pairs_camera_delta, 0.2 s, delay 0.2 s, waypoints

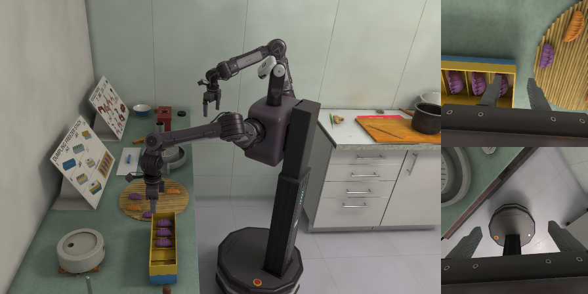R -50 -200 1978, -6 87 50, 53 -40 75, 110. L -267 237 1416, -6 87 49, -10 -49 86, 42. Base. Camera 1055, 6 -87 -50

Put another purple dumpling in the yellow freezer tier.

R: position x=+0 y=+0 z=-1 rotation rx=-0.1 ry=+0.0 rz=+0.1 | L: position x=-33 y=-6 z=+79 rotation rx=+0.7 ry=-1.0 rz=-0.4 | base forward=+0 left=+0 turn_left=+0.0
